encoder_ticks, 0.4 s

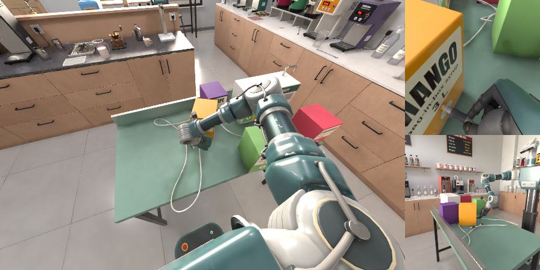R joints 84 33 -124 96 -120 81 25, 530 -204 52, 51 1 -86, -44 -86 -27, 0, tips 15 39 124, 16 57 125, 6 44 69, -10 40 61, -21 39 56. Torso joints 836. Base. Camera 122 -34 690, 56 -24 -80, -40 -92 0
3002,2427,640,3145,681,2969,2333,0,15,39,124,16,57,125,6,44,69,-10,40,61,-21,39,56,836,0,0,2048

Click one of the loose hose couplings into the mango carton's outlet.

3005,2427,643,3130,685,2964,2316,0,17,57,118,19,38,118,6,44,64,-10,41,58,-21,41,53,836,0,0,2048
